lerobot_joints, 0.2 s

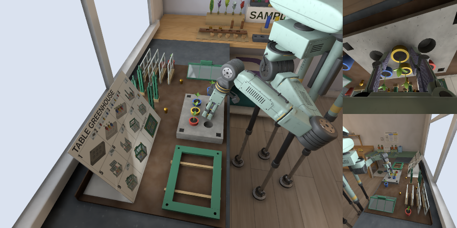R joints -80 82 68 142 -98 -95 -18, 548 14 70, 18 -19 -97, 71 71 0, 52. Torso joints 618. Base. Camera 939 649 750, -22 -69 -69, -94 33 -2
{"j1.pos": -79.5, "j2.pos": 82.2, "j3.pos": 68.1, "j4.pos": 142.4, "j5.pos": -98.3, "j6.pos": -95.0, "j7.pos": -17.6, "grip.pos": 43, "t1.pos": 617.8, "forward.pos": 0.0, "left.pos": 0.0, "turn_left.pos": 0.0}

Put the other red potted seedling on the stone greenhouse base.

{"j1.pos": -79.2, "j2.pos": 83.6, "j3.pos": 66.4, "j4.pos": 141.8, "j5.pos": -100.4, "j6.pos": -95.0, "j7.pos": -17.8, "grip.pos": 43, "t1.pos": 618.6, "forward.pos": 0.1, "left.pos": 0.0, "turn_left.pos": 0.0}
